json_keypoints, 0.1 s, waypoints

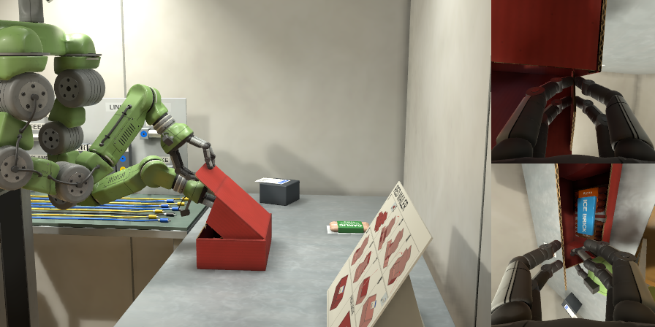R 464 63 225, 64 -1 -77, -77 2 -64, 34, tips 18 -25 147, 18 25 147, -18 25 147, -18 -26 147. L 541 139 109, 92 2 -38, -4 100 -5, 0, tips 18 8 146, 18 -6 146, -18 -8 147, -18 6 147. Base. Camera 701 -1569 531, -7 98 -17, 100 7 -1
{"right": {"points": [387.6, 64.2, 317.6, 485.2, 62.2, 242.7, 443.8, 63.1, 208.1], "thumb": [18.2, -25.3, 146.5], "index": [18.4, 24.6, 146.6], "middle": [-18.4, 25.0, 146.7], "ring": [-18.4, -25.5, 146.7]}, "left": {"points": [430.3, 137.5, 155.2, 540.7, 149.4, 108.6, 541.4, 129.5, 109.6], "thumb": [18.4, 7.7, 146.1], "index": [18.4, -6.2, 146.3], "middle": [-18.4, -7.8, 146.5], "ring": [-18.4, 6.4, 146.8]}, "base": [0.0, 0.0, 0.000]}

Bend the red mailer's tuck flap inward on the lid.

{"right": {"points": [387.3, 64.1, 317.8, 484.3, 62.2, 242.5, 443.9, 63.1, 208.8], "thumb": [18.2, -22.9, 146.5], "index": [18.4, 22.2, 146.6], "middle": [-18.4, 22.5, 146.6], "ring": [-18.4, -22.9, 146.6]}, "left": {"points": [430.7, 138.0, 155.0, 541.2, 150.2, 108.5, 542.0, 129.4, 109.7], "thumb": [18.5, 1.4, 143.3], "index": [17.4, 1.3, 143.2], "middle": [-19.4, 4.2, 140.5], "ring": [-19.4, -2.6, 142.3]}, "base": [0.6, 0.0, 0.000]}
